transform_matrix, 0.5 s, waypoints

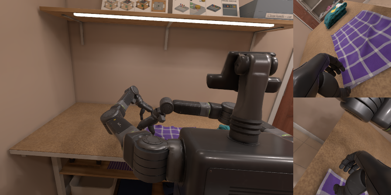R 401 249 53, 0 -6 -100, 9 99 -6, 41, tips 14 19 124, 21 75 125, 4 75 125, -13 75 122, -27 77 109. L 616 248 53, 0 -3 -100, -3 100 -3, 41, tips 14 -19 125, 21 -75 126, 4 -75 126, -13 -75 122, -28 -78 110. Base. Camera -267 241 510, 95 2 -31, 4 -100 6
right matrix: -0.996 0.090 -0.002 0.401 0.090 0.994 -0.057 0.249 -0.003 -0.057 -0.998 0.053; gripper: 0.041; thumb: 0.014 0.019 0.124; index: 0.021 0.075 0.125; middle: 0.004 0.075 0.125; ring: -0.013 0.075 0.122; little: -0.027 0.077 0.109
left matrix: -0.999 -0.033 0.000 0.616 -0.033 0.999 -0.035 0.248 0.002 -0.035 -0.999 0.053; gripper: 0.041; thumb: 0.014 -0.019 0.125; index: 0.021 -0.075 0.126; middle: 0.004 -0.075 0.126; ring: -0.013 -0.075 0.122; little: -0.028 -0.078 0.110
base: 0.000 0.000 0.000

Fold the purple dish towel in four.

right matrix: -0.996 0.090 -0.001 0.399 0.090 0.994 -0.056 0.248 -0.004 -0.056 -0.998 0.012; gripper: 0.039; thumb: 0.015 0.020 0.124; index: 0.021 0.073 0.125; middle: 0.004 0.074 0.125; little: -0.027 0.076 0.109
left matrix: -0.999 -0.033 0.003 0.614 -0.033 0.998 -0.048 0.246 -0.001 -0.048 -0.999 0.012; gripper: 0.042; thumb: 0.014 -0.018 0.125; index: 0.021 -0.076 0.126; middle: 0.004 -0.076 0.125; little: -0.028 -0.078 0.109
